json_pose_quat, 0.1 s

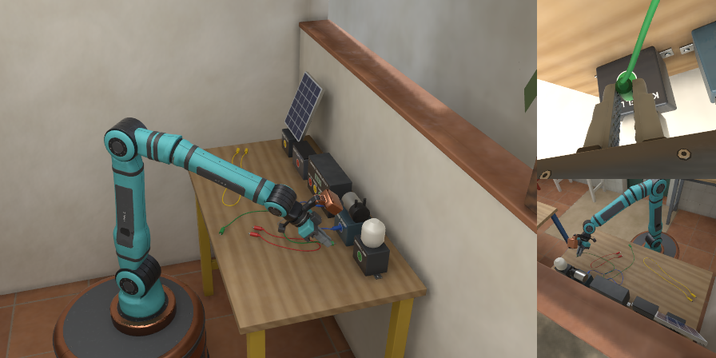R 632 -445 101, 64 -27 -72, 40 92 0, 13. Camera -124 -1748 1248, 33 79 -52, 92 -39 0
{"arm": {"position": [0.632, -0.445, 0.101], "rotation": [0.367, 0.189, 0.908, -0.075], "gripper": 0.013}}

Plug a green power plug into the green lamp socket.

{"arm": {"position": [0.663, -0.480, 0.093], "rotation": [0.380, 0.089, 0.920, -0.035], "gripper": 0.000}}
